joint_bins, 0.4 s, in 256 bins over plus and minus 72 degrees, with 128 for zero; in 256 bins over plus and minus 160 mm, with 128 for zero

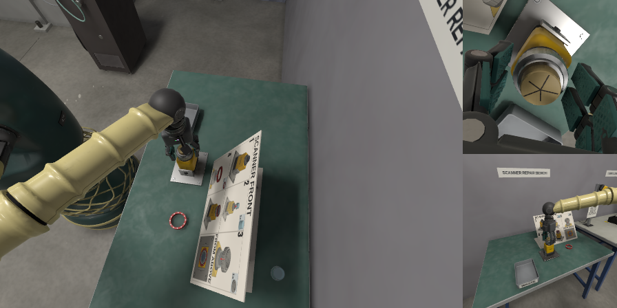R joints 137 46 50 108 119 79 134, 688 -241 141, 0 0 -100, -100 -7 0, 66. Torso joints 430. Camera 792 -606 813, 7 44 -89, 99 -12 2

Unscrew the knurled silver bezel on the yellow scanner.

133 125 121 128 132 124 169 150 128
